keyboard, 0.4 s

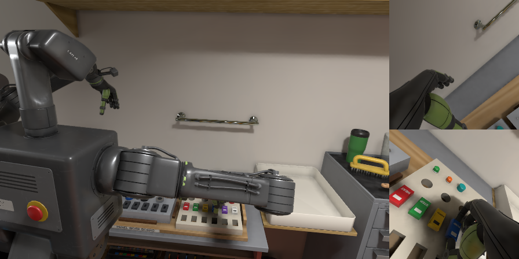R 107 636 858, 0 100 0, 10 0 100, 20, tips 17 22 106, 17 71 108, 6 44 64, -9 41 58, -21 40 52. L -364 254 1027, 0 100 0, -22 0 -98, 96, tips 15 12 123, 21 -106 124, 4 -106 125, -13 -107 122, -28 -104 102. Base. Camera 681, 1 31 95, 100 -3 0

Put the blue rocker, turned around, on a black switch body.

R> a16 r32 w1 q7 x15 middle 0 1 -2 ring -1 1 -1 little 0 1 -1
